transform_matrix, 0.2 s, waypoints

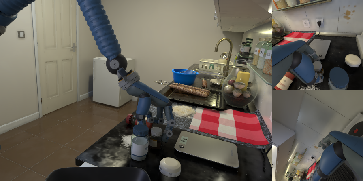R 791 -131 215, 10 99 7, 99 -10 2, 154, tips 26 -17 196, 37 167 199, 7 168 200, -22 168 194. L 827 372 36, 22 -29 -93, -79 -62 0, 42, tips 27 -40 198, 42 -106 200, 11 -108 200, -18 -65 106. Camera 994 -263 401, -37 89 -28, 91 40 8
right matrix: -0.023 0.995 0.098 0.791 -0.071 -0.099 0.993 -0.131 0.997 0.016 0.073 0.215; gripper: 0.154; thumb: 0.026 -0.017 0.196; index: 0.037 0.167 0.199; middle: 0.007 0.168 0.200; ring: -0.022 0.168 0.194
left matrix: 0.573 -0.788 0.224 0.827 -0.735 -0.615 -0.286 0.372 0.364 0.000 -0.932 0.036; gripper: 0.042; thumb: 0.027 -0.040 0.198; index: 0.042 -0.106 0.200; middle: 0.011 -0.108 0.200; ring: -0.018 -0.065 0.106

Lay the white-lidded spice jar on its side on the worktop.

right matrix: -0.023 0.995 0.098 0.791 -0.070 -0.099 0.993 -0.131 0.997 0.016 0.072 0.215
left matrix: 0.570 -0.790 0.225 0.828 -0.739 -0.613 -0.281 0.372 0.360 -0.006 -0.933 0.035; gripper: 0.025; thumb: 0.028 -0.058 0.194; index: 0.041 -0.101 0.198; middle: 0.011 -0.100 0.196; ring: -0.018 -0.065 0.101
